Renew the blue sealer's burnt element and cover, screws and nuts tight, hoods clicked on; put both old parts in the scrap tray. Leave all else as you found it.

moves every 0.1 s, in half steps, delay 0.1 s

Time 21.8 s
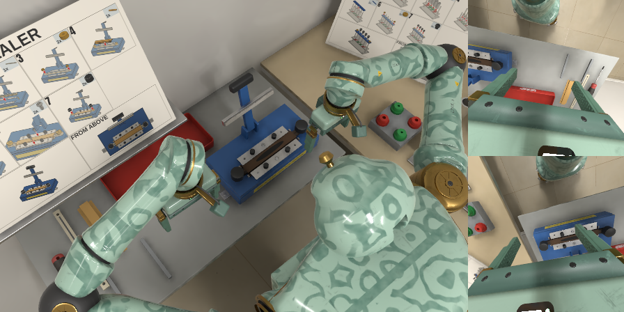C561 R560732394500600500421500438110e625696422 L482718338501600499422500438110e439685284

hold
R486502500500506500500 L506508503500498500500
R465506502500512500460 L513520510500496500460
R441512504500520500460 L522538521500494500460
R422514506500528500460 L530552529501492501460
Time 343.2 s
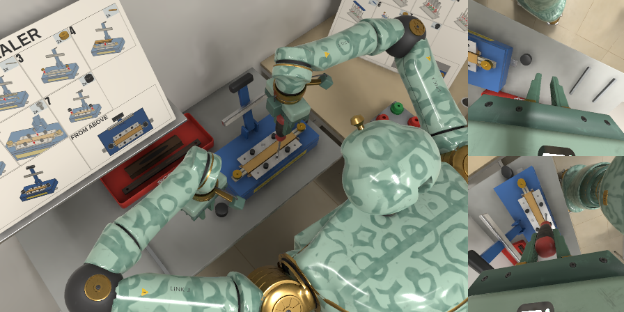C561 R532723395500600500558500419029e597679426 L487747349500600499436500423019e450680288

R503498500500376500500
R501498498502376501500
R501498498500376500500
R503498500500376500500
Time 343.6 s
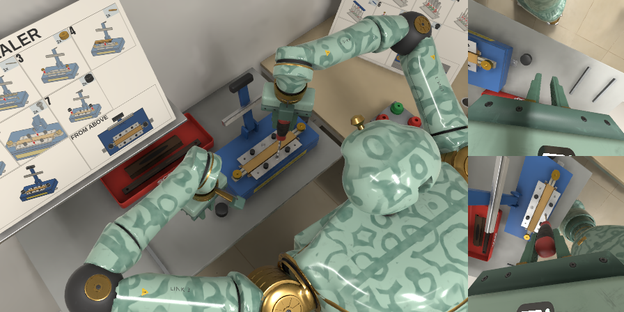C561 R533723395500600500600500495029e599676425 L487747349500600499436500423019e450680288

R503498500500376500500
R500500500500378503500
R500500500500378500500
R502498501500376500500
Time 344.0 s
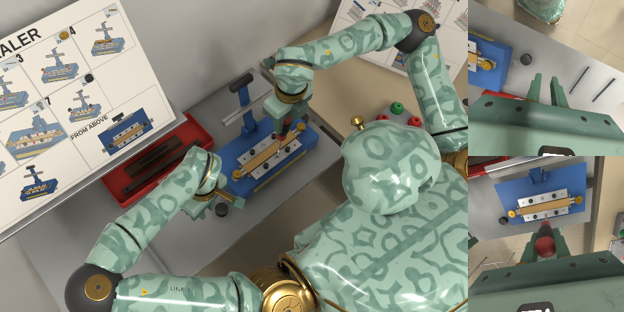C561 R533723396500600500567500575029e600673424 L487747349500600499436500423019e450680288

R503498500500376500500
R503498500500376500500
R500498500500376500500
R500498500500376500500
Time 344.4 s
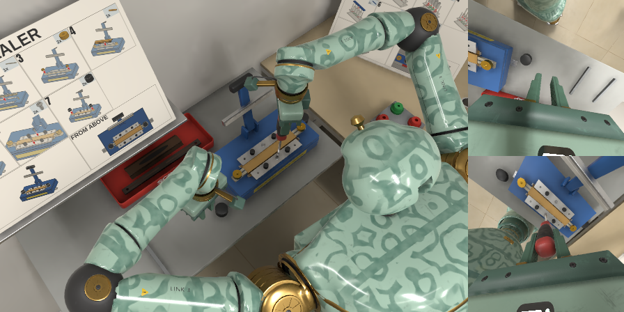C561 R533723396500600500483500599029e600671424 L487747349500600499436500423019e450680288

R500500500500376500500
R500500500499376502500
R500498500499378502500
R500498500500376500500
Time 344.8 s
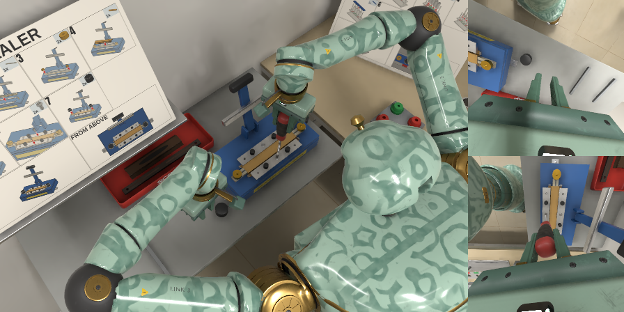C561 R533723396499600500412499548029e601670423 L487747349500600499436500423019e450680288

R498498499500376500500
R500498497500384500500
R501504498500426500500
R501508498500480500500
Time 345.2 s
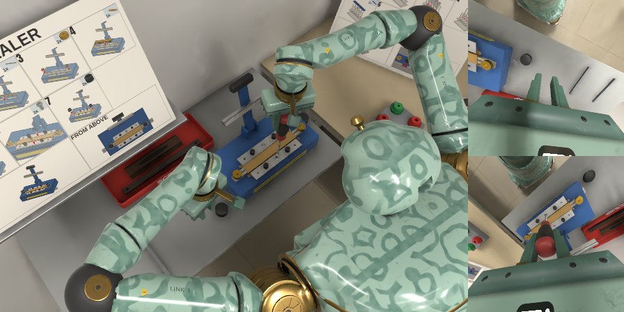C561 R533723396500600500407499463029e601669423 L487747349500600499436500423019e450680288

R500506500500546500500
R500506500500596500500
R502504501500620500500
R503504500500624500500
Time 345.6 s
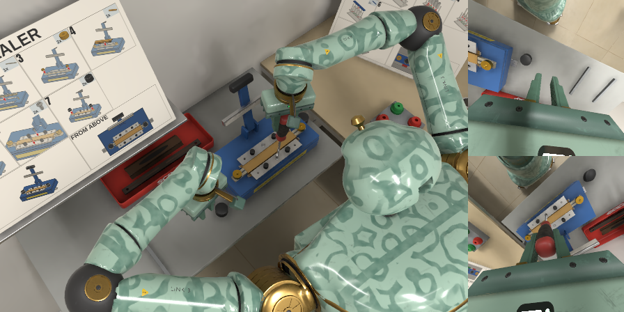C561 R533723396500600500401500484029e600670423 L487747349500600499436500423019e450680288

R503504500500624500500
R501504498500626500500
R501504498501626498500
R501504498501626498500
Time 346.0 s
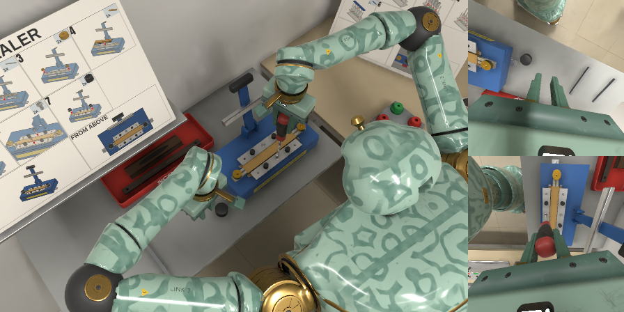C561 R533723396499600500425500567029e601671423 L488747349500600499436500423019e450680288

R502504501500626500500
R503504500500626500500
R501504498500626500500e496516507
R501504498501626498500
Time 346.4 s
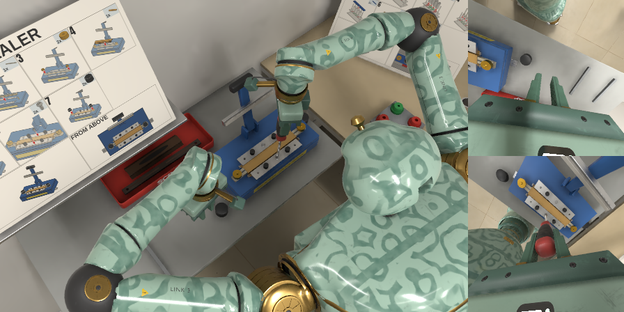C561 R533723396499600500506500600029e600672424 L488747349500600499436500423019e450680288

R500504500501626498500
R500504500500626500500
R500504500500626500500
R500504500500626500500
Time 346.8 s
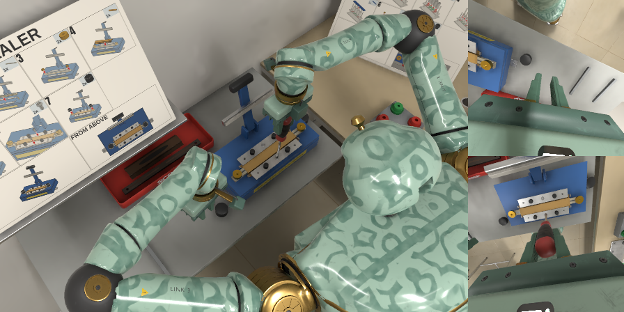C561 R533723395499600500582500558029e599675425 L487747348500600499436500423019e450680288

R498504499500626500500
R498504499500626500500
R500504500500626500500
R500504500500626500500e492528509
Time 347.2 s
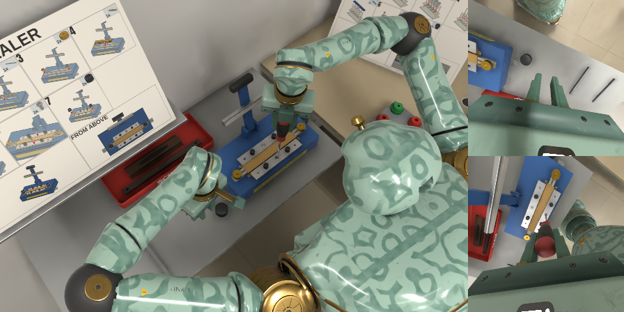C561 R533723395500600501596500472029e598677426 L487747349500600499436500423019e450680288

R499504502498626499500
R499504502498618499500
R500504500499576502500
hold
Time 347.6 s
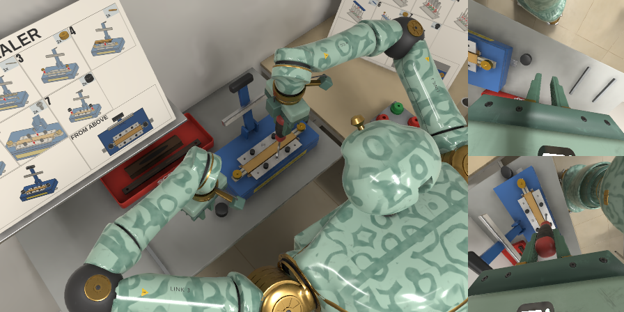C561 R532724395501600500540500408029e596681427 L487747349500600499436500423019e450680288

R500504500499506502500
R500504500
R500502500
R500498500
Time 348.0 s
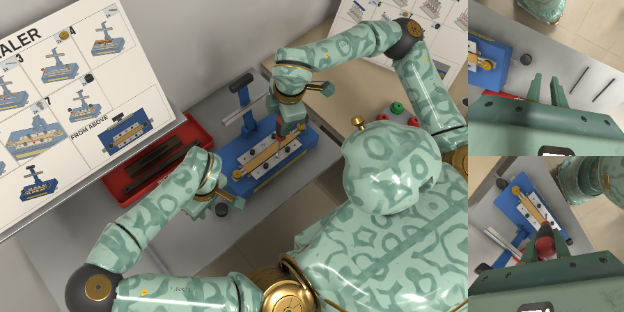C561 R532724396500600500528500404029e596682427 L487747349500600499436500423019e450680288

R500496500500494500500
R501494498500452500500
R501496498500406500500
R501498498499382502500
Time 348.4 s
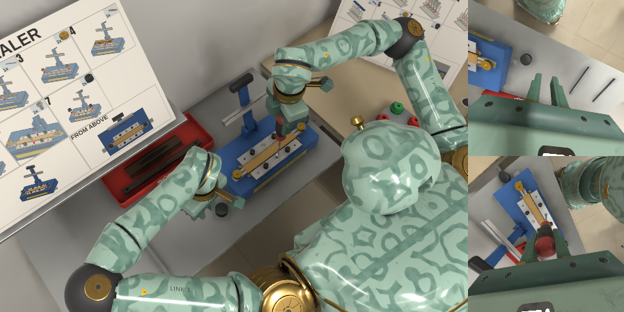C561 R532723395500600500549500413029e597681427 L487747349501600499436500423019e450680288

R501498498499376502500
R503498500502376501500
R503498500502376501500
R503498500500378500500
